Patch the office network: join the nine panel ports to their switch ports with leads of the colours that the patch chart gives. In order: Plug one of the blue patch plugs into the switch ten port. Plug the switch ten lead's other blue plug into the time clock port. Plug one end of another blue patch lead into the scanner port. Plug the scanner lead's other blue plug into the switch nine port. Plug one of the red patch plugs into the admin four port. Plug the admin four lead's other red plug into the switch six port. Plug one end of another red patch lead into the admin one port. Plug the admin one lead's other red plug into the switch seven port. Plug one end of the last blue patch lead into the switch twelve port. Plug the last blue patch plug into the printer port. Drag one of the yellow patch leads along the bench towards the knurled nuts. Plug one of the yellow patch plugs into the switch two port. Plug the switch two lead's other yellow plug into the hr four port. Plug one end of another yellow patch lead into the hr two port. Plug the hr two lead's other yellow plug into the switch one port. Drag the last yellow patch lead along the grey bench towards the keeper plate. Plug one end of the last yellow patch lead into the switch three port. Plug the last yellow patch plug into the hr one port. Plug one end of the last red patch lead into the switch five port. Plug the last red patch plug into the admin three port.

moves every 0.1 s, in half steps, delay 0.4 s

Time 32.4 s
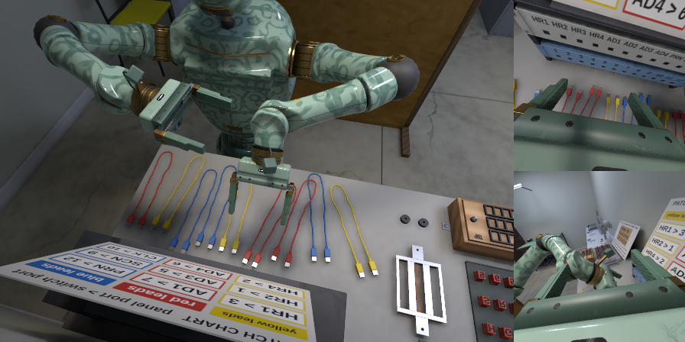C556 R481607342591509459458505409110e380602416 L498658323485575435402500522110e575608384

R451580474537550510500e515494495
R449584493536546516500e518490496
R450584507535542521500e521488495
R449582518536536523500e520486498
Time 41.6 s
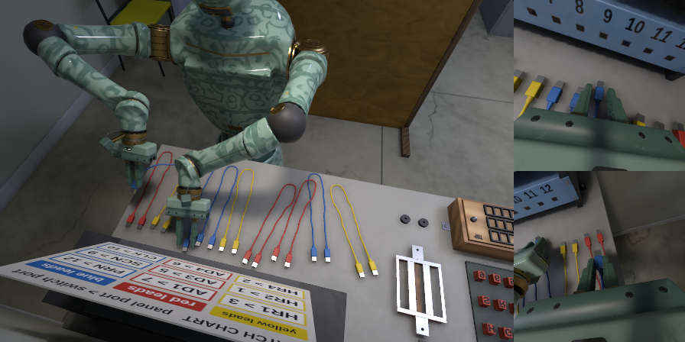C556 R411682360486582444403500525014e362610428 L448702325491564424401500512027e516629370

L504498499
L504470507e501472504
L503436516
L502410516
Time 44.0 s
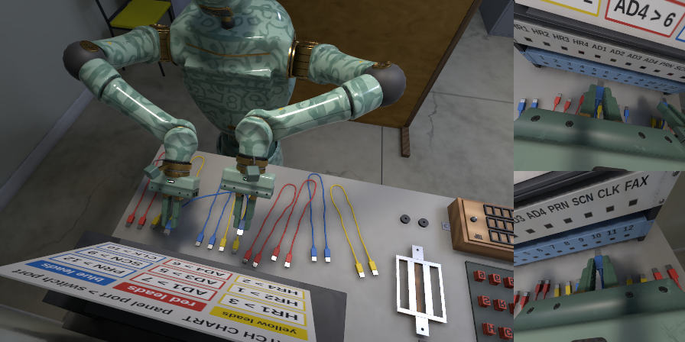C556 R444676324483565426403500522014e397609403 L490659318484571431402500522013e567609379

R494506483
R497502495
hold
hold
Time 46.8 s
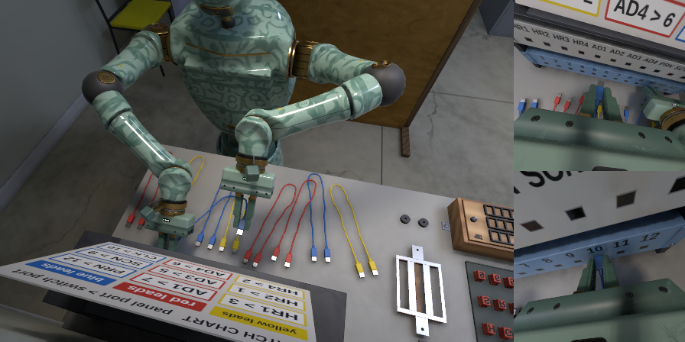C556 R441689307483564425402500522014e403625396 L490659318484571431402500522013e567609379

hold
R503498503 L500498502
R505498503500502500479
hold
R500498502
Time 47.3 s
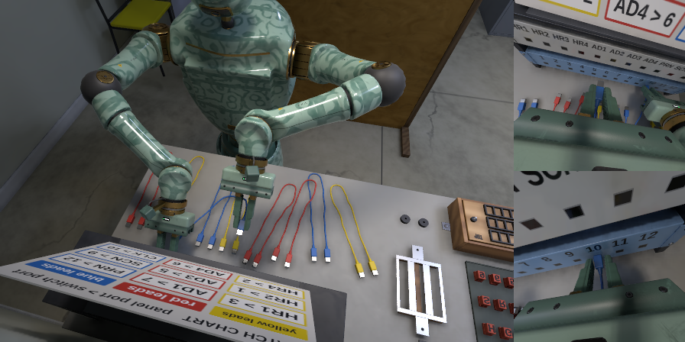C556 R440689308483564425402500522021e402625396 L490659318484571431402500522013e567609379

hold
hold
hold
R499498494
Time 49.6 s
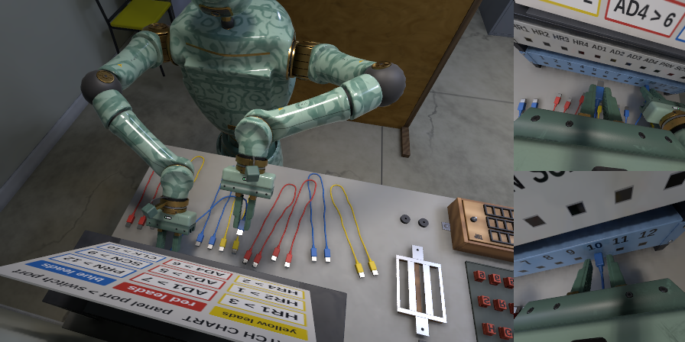C556 R441689310482564425403500523027e402624397 L490659318484571431402500522013e567609379

R484408530 L484500503
R452422533 L456500506498500500500
R422448536500500500500 L426500508496500499500
R403474534 L404498511494500499500
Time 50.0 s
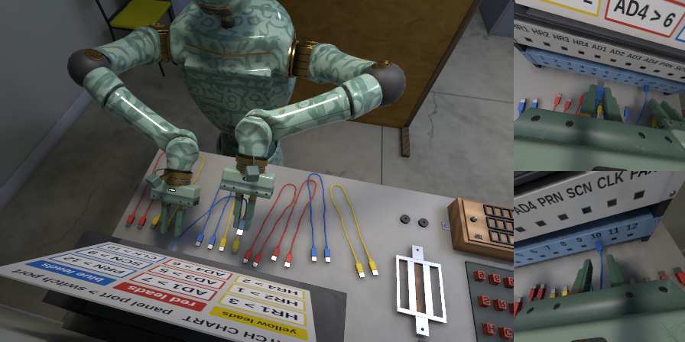C556 R444676323483564425403500523027e398611402 L490659318484571431402500522013e567609379

R396490531e416500558 L396500513494500501500e405486486
R396494531e418504563 L396500513
R399494533 L396498513494500501500
R399492533 L394500513
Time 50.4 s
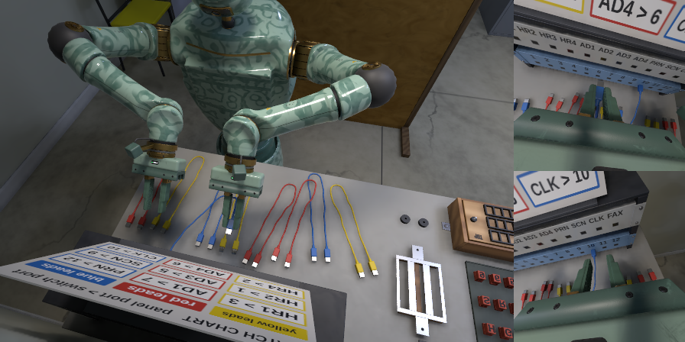C556 R435660330483564425403500523027e387602411 L481660319485570430402500522013e559608377

R410496528500500500500 L394502511495502503500
R431496521 L397506505495502503500
R458496513 L416514490494500501500
R483498508 L443524474
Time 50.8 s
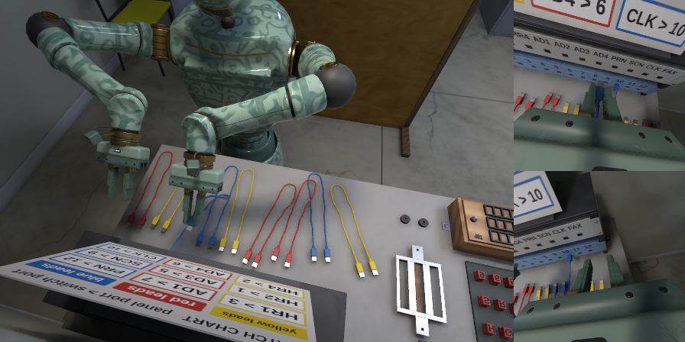C556 R412658337483564425403500522027e369603425 L458660322485568428402501521013e536606374

L471522470
R502498500 L491514477
L500506490
hold
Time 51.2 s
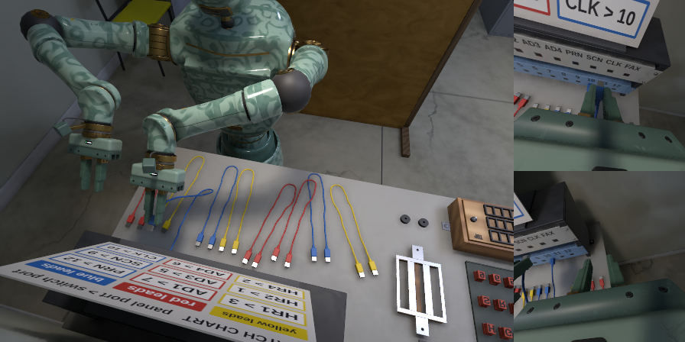C556 R396657342483564425403501522027e358608436 L436662322484565426402501521013e515611376

hold
hold
hold
hold
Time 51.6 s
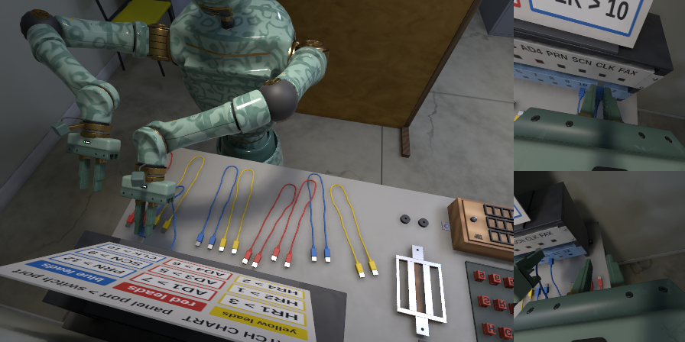C556 R396657342483564425403500522027e358608436 L432666318484565426402500522013e511616376

hold
hold
L498500492
L495502487
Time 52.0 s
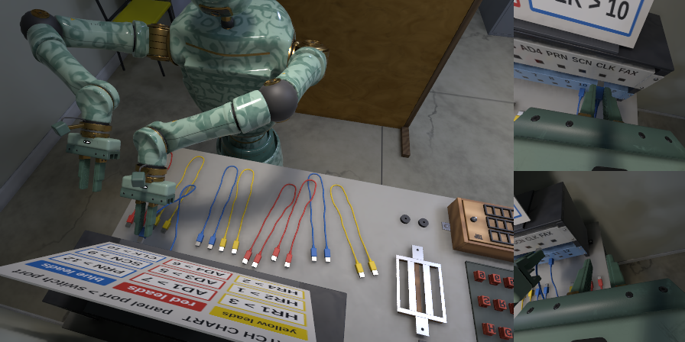C556 R396657342483564425403500523027e358608436 L432666317484565425402500522013e511616376

L495504485
L497500484
L497498484
L497498486
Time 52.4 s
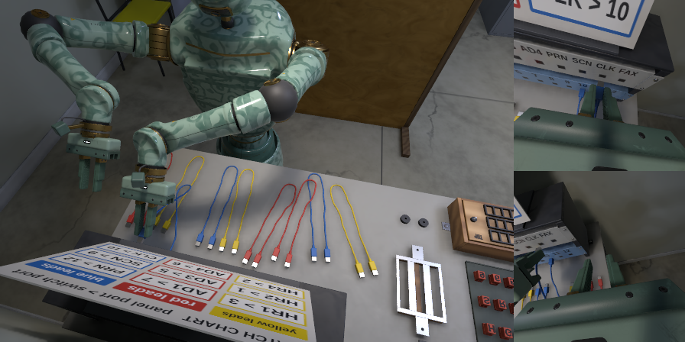C556 R396657342483564425403500523027e358608436 L432666317484565425402500522013e510617375

L500498490
hold
hold
hold
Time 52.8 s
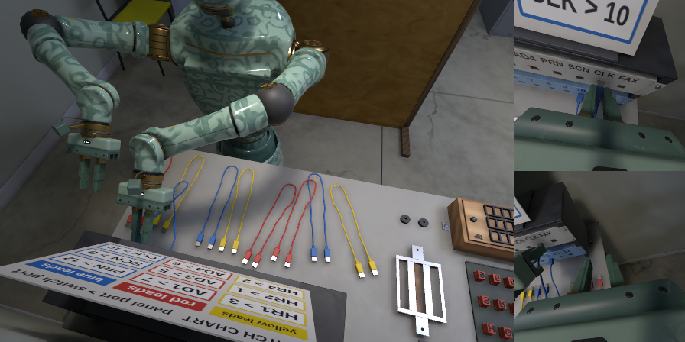C556 R396657342483564425403500523027e358608436 L430667313484565426402500522013e508619376

hold
hold
hold
hold
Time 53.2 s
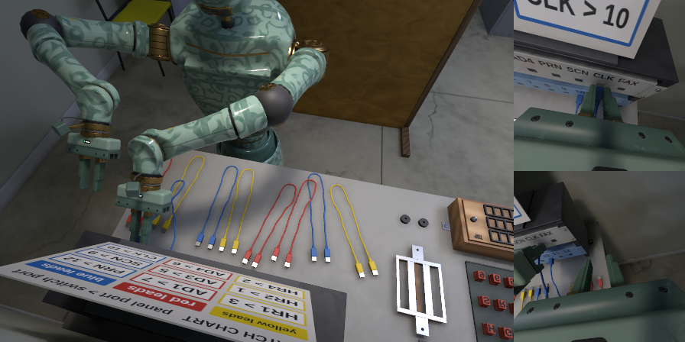C556 R396657342483564425403500523027e358608436 L430667312484565426402500522013e508620376

hold
hold
L500498492
L499498486
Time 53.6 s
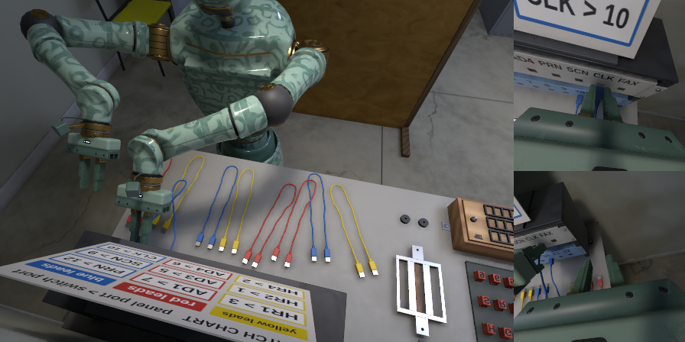C556 R396657342483564425403500523027e358608436 L430667312484565426402500522013e508620376

L498498482
L497498478
hold
hold
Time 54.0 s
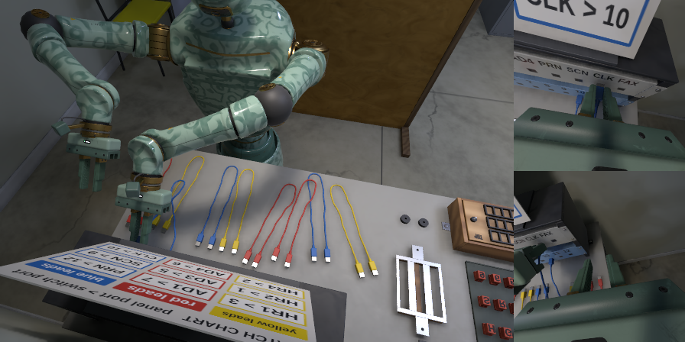C556 R396657342483564425403500523027e358608436 L430667312484565426402500522013e508620376

L502498491
L503498495
L502498500
L502498502e498492502
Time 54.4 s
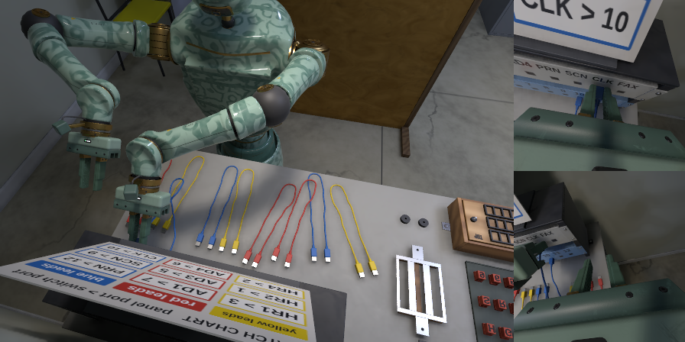C556 R396657342483564425403500523027e358608436 L430667311484566426402500522013e507621376

hold
hold
hold
L502498502500498500513
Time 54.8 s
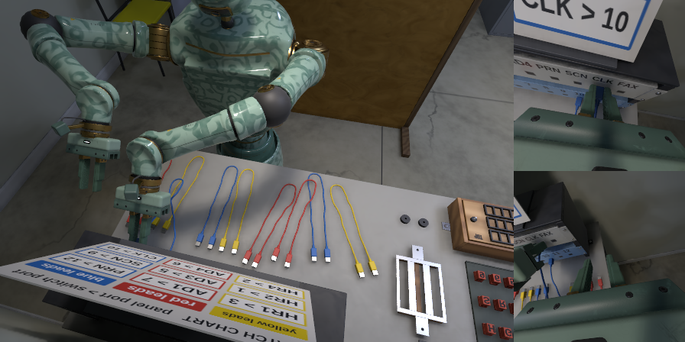C556 R396657342483564425403500523027e358608436 L430667311483565426402500522013e507621376

hold
hold
hold
L503488516
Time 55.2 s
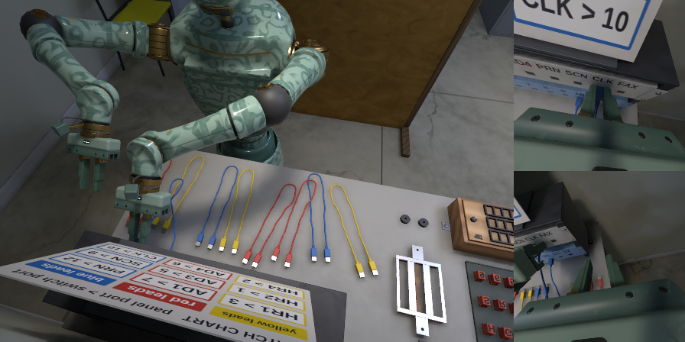C556 R396657342483564425403500523027e358608436 L430667311483565426402500522013e507620376

R500498502 L513470538
L534462550502502500500
L566472547506502499500
R518500500502500500500 L590486535510500498500
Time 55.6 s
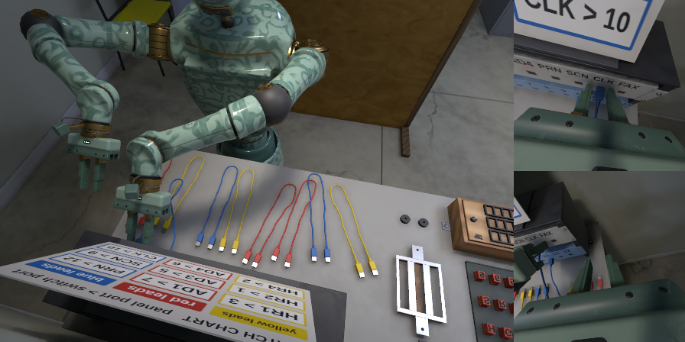C556 R396657342483564425403500523027e358608436 L430667311484565426402500521026e507620376

R549502499504500499500 L602498526512500497500e593464496
R578502499506500501500 L605502522512500497500e600476498
R597502501510502500500 L605502522514500497500e597486501
R607504501510502498500 L605502520514500497500e600492507
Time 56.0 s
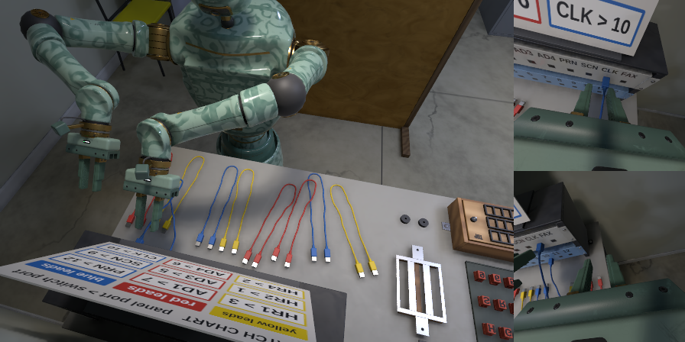C556 R396657342483564425403500523027e358608436 L438660320483566426403500522026e518611375

R609504500510500498500 L605504520512500497500e597494513
R611504500512500497500 L603504522512500497500
R609502500510502498500 L603504522512500497500
R609506500510502498500e593482459 L603502520511500495500
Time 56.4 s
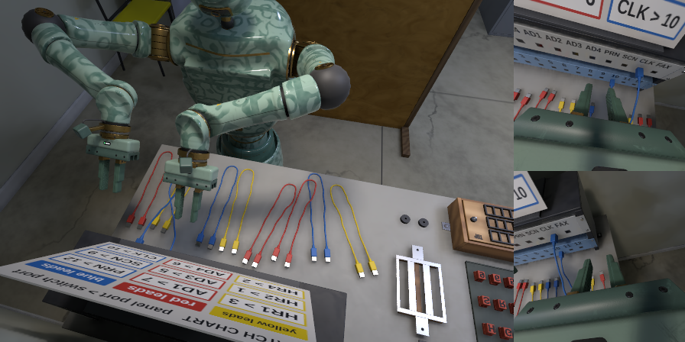C556 R411658341483568429403500523027e367602427 L460660324484572432403500523026e539606375

R607514501508500498500e594490463 L601502521511500495500
R598530499 L588502517510500498500
R583554496498500498500 L565502514508500498500
R556578494490500500500 L539502508505500497500
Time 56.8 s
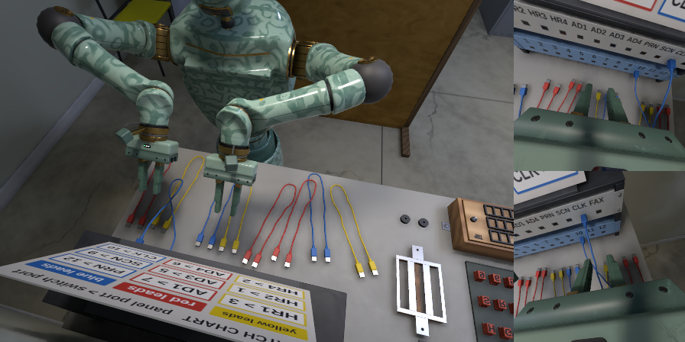C556 R436659341483573434403500524027e387596416 L483661329485577438403500523026e562606378

R525594494484500503500 L515500503
R505596497482500504500 L502500502
R497584497482500504500
R497560497486500503500
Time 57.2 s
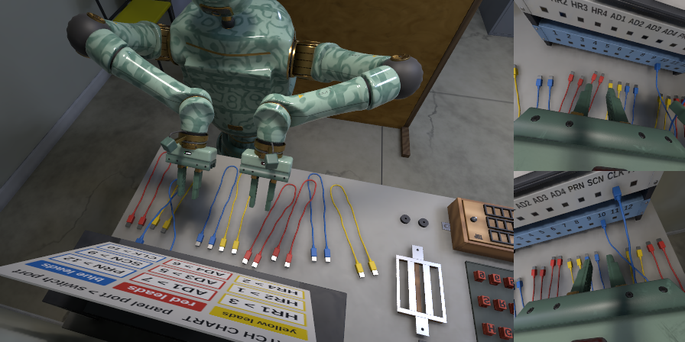C556 R457667340483575436403500525027e407597407 L501661332486581443403500524026e578609385

R498534498
R498514500
R498504502498500500500
hold
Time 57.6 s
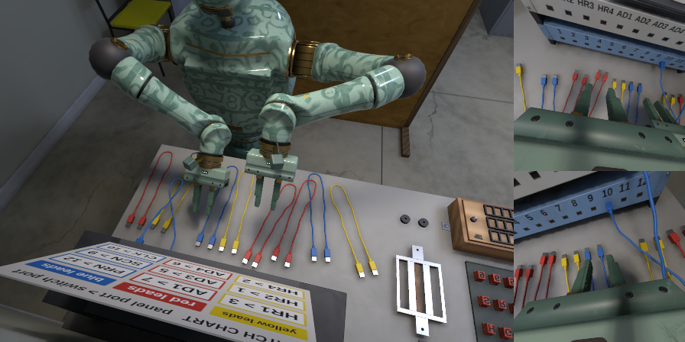C556 R461687339481567428403500525027e415608400 L503661332487582444403500523026e580610386

hold
hold
R496512480500496500500
R492524463
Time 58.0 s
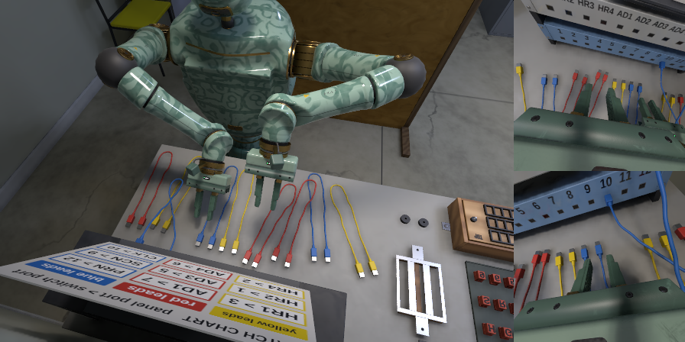C556 R461691339481564426403500525027e417611398 L503661332487582444403500523026e580610386

R492526463500496500500
R495522470e490534490
R495520477e481540490
R496518480e486532493
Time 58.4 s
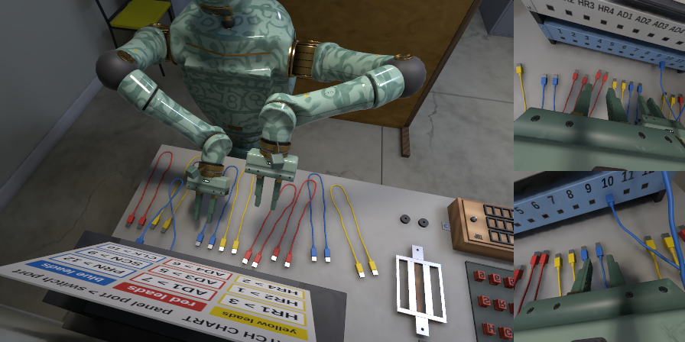C556 R460693336482564425403500524027e416612398 L503661332487582444403500523026e580610386

R497514486
R499508494
R500506498
R499506496
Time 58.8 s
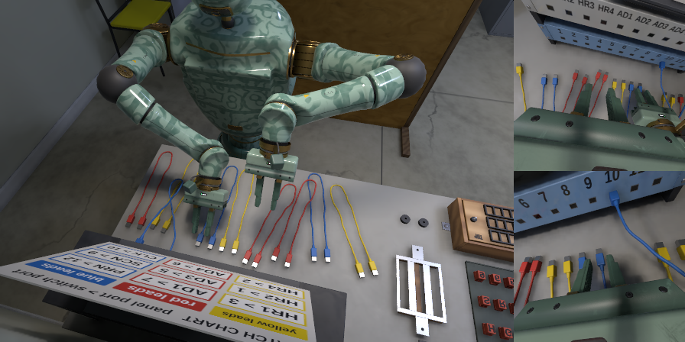C556 R459699330483564426403500522027e414620395 L503662332487582444403500523026e580610386

R500504498
hold
R500502500500500500473
hold
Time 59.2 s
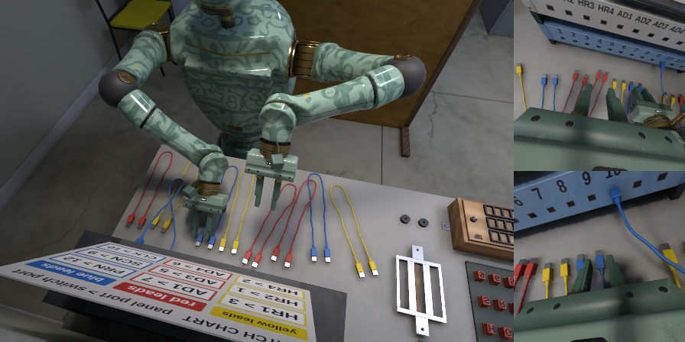C556 R459701328483564425403500522027e414624395 L503661332487582444403500523026e580610386

hold
hold
R501498504
R504480518
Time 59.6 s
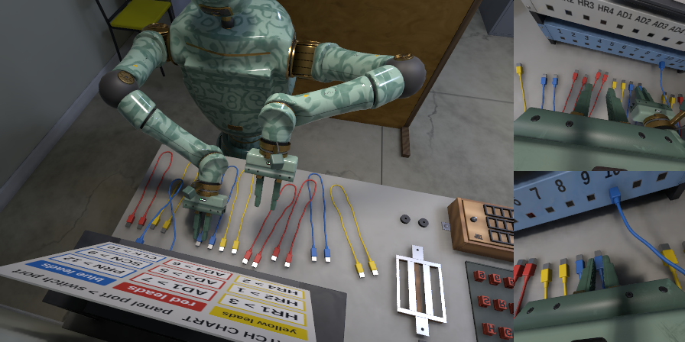C556 R458701328482564425403500522014e414624395 L503661332487582444403500523026e580610386

R502456534 L497498503
R492446555 L472496510
R481448572502500500500 L442498517498500500500
R463458574506502499500 L418498520496500501500
R448466569512502497500 L407500523494500501500
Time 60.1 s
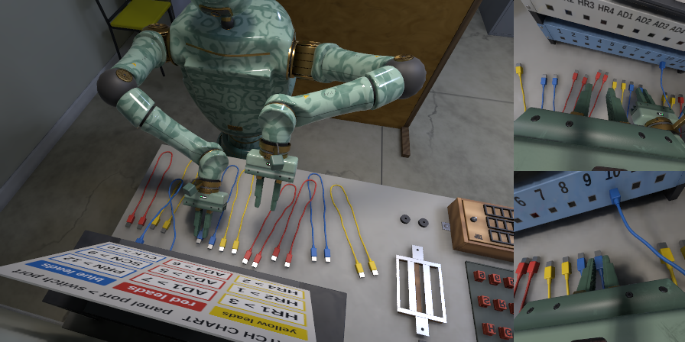C556 R459698330483564425402500522014e414622395 L503662332487582444403500523026e580610386

R434474562518502496500 L403510524492502502500e409474477
R427480557521502495500 L409524522490502502500
R424484554521502495500 L428548516489500505500
R427484551520502496500 L449574509485500505500
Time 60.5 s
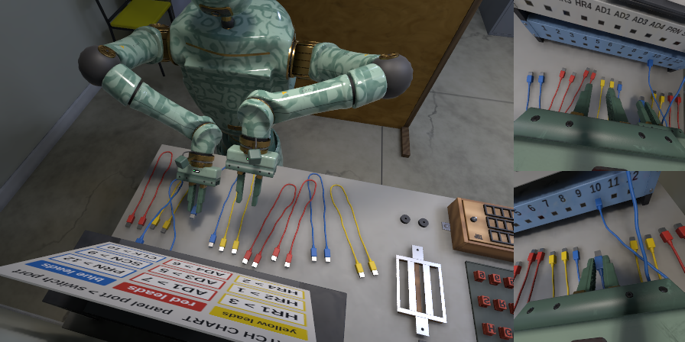C556 R453688345484566427403500522014e407610400 L489661336487581443403500523026e570606382

R440488544518502498500 L474590502482500504500
R456492532514502499500 L491592498482500504500
R477494517508500498500 L499580496485502505500
L502562498487502505500
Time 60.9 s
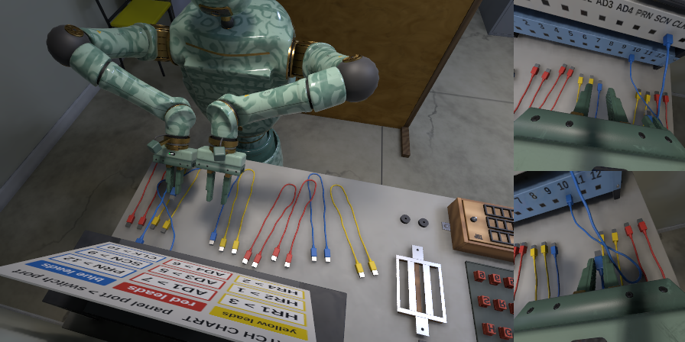C556 R437684357486577438403501523014e389603409 L471670340485576436403500523026e551604377

L502538500
L502520500496500501500
hold
hold
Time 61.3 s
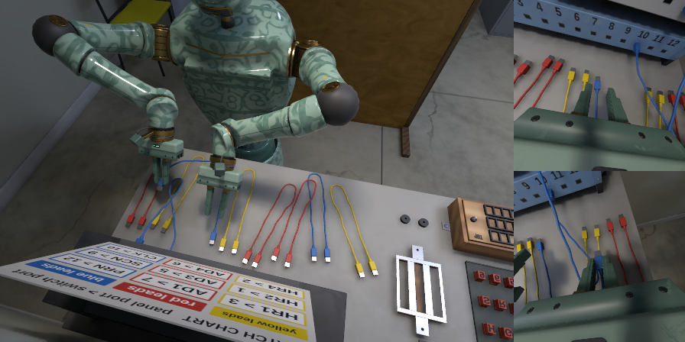C556 R429682362487582444403501524014e378602417 L469688339483567428403500524026e543615371

hold
hold
hold
hold
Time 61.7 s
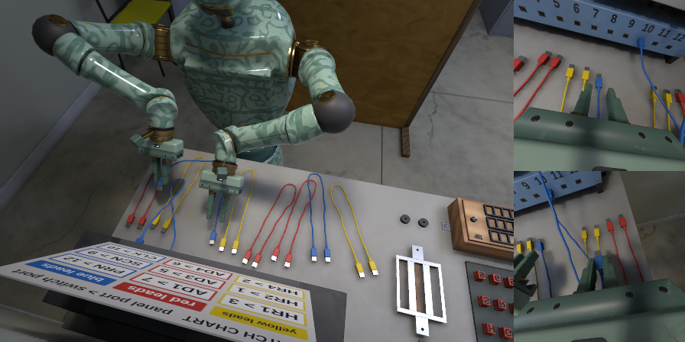C556 R429682362486582444403500524014e378602418 L469692339482565426403500524026e541620369

hold
hold
hold
hold
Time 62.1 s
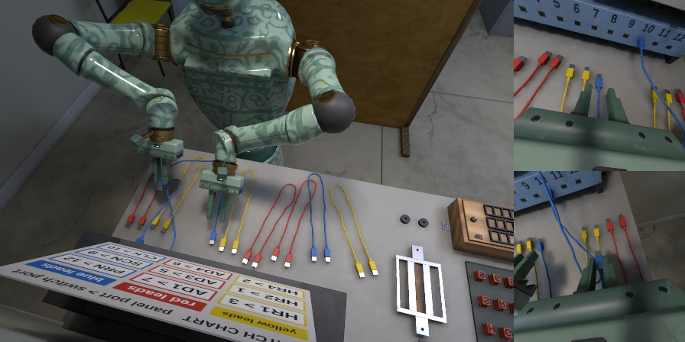C556 R429682362486582444403500524014e378602418 L469692339482565426403500524026e542620369

hold
hold
hold
L495510495500490500497
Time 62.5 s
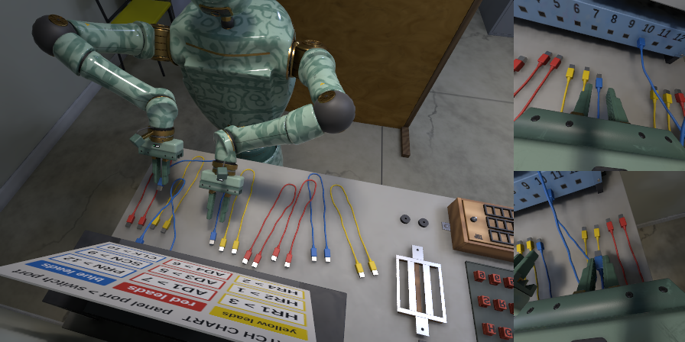C556 R429682362486582444403500524014e378602418 L469692339482565426403500524026e542620369

L490522490500482500497
L489528486500484500500
L492526481500488500500
L497522478
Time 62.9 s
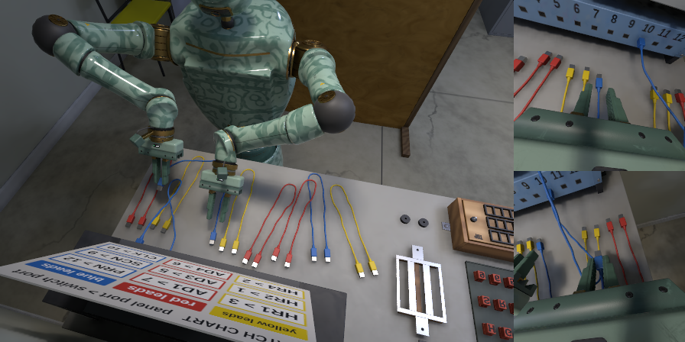C556 R429682362486582444403500524014e378602418 L469692338483565426403500523026e542620369

L497520478
L498516484
L498510492
L499508496
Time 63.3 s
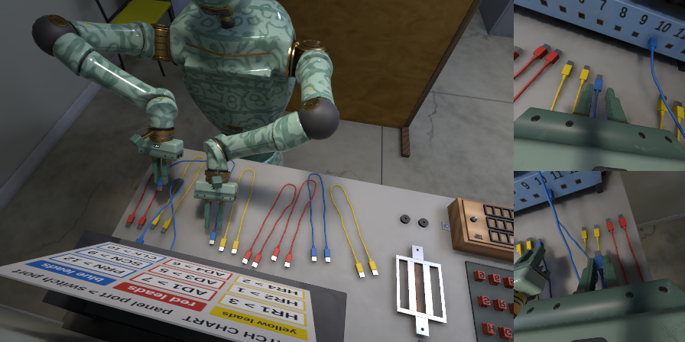C556 R429682362486582444403500524014e378602418 L467698335491565424401500512023e534624368

L500506498
hold
hold
L500506498500500500476
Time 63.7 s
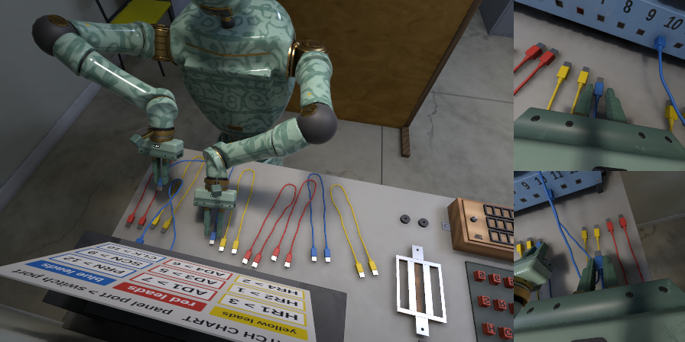C556 R429682362486582444403500524014e378602418 L466702331491565424401500512023e533627368

R500500500
hold
L502506500
R500482500 L503490503
